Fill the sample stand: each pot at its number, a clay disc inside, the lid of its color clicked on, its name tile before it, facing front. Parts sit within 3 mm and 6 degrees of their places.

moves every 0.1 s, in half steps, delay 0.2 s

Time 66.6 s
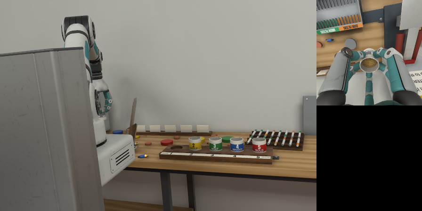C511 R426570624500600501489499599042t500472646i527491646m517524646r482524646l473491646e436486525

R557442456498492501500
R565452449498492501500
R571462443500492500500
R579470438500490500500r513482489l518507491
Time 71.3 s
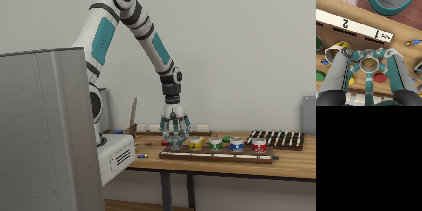C511 R511597559500600500448500585042t500472646i527491646m517524646r482524646l473491646e471464496

Rt500499500
Ri500500499m500501499r500500499l499500499
R501500497t500498499i502500499m501502499r499501499l498499499
Rt500494500i506498500m504505500r496505500l494498500
Rt500493500i507498500r496506500
Rt500495501i505499501m502503501r497504501
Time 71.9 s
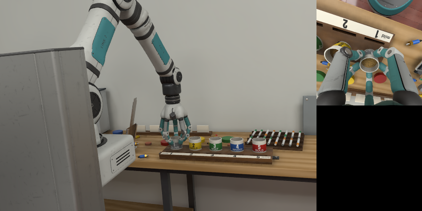C511 R511597559500600500448500585047t500469646i529490646m519526646r481526646l470490646e471464496

Rr500501500
hold
Rl500500501
Ri499500500
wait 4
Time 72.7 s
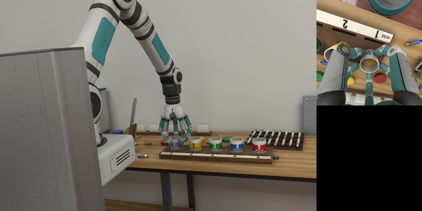C511 R511597559500600500448500585059t500462647i535489647m522530647r478530646l465489647e471464496

R500500500
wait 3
R501490497
R500480496
R498466497
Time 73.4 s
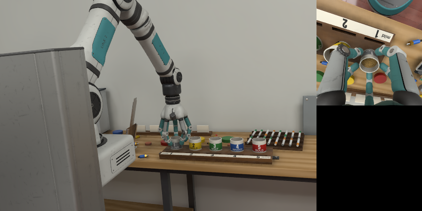C511 R511597559500600500448500585059t500462647i535489647m522530647r478530646l465489647e471464497

R494452494t500503500i498500500m499498500r500499501l502501500
R480446486502502499500t500505500i496501500m498497500r502496501l504501500
R465446477t500505498i493502498m496494498r503495498l507502498
R444452466500504500500t500502500i499501500m499499500r501499500l502500500
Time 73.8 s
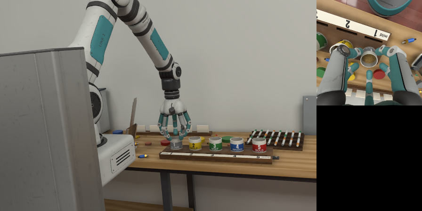C511 R510591559500600501448500585058t500463647i535489647m521530647r478530646l465489647e469461493

R429462457501506502500i499500500m500499500r501499500
R418474449i501500501
R411484446501504502500
R409492447498506501500
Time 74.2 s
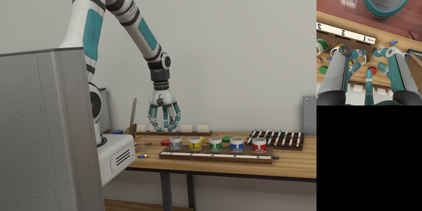C511 R499581552501600502451499587050t500467647i531490646m519527646r480527647l469490647e460454482

R410496452498506501500
R409498462501506502500
R407500475501506502500
R405502490499506503500
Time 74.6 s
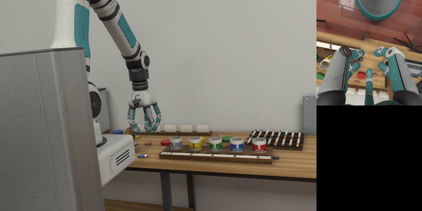C511 R479579541501600502454499589050t500467647i531490647m520526646r481526647l469489647e450449469

R404504504499506503500
R403504522501506502500
R404506535501506502500
R407508547501506502500
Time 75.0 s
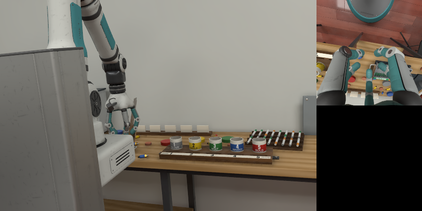C511 R458579539501600502458498591050t500467647i531490647m520526646r481526647l469489647e446448464

R411508557501506502500
R414510562502506503500
R415510564502506503500
R416508563501506502500
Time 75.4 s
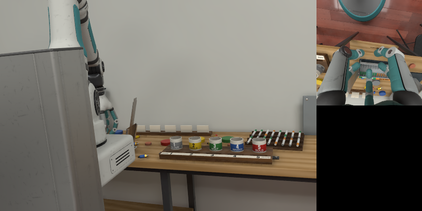C511 R438581548501600503463498593050t500467647i531490647m520526646r481526647l469489647e442450472

R416508563501506502500
R416510563501506502500
R416514563502506503500
R418518562502506503500
